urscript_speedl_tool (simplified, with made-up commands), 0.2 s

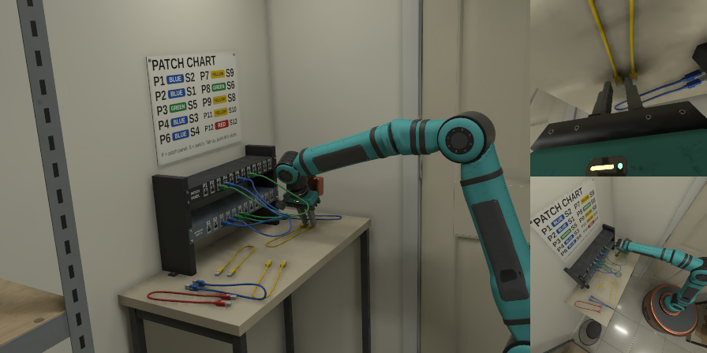R 115 572 1727, 25 91 32, -79 0 61, 23. Camera 599, -1 23 97, 100 6 0

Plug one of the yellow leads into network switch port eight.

speedl(in_tool([0.003, 0.000, 0.019, 0.02, 0.00, 0.04]), a=5)
rq_move(202)
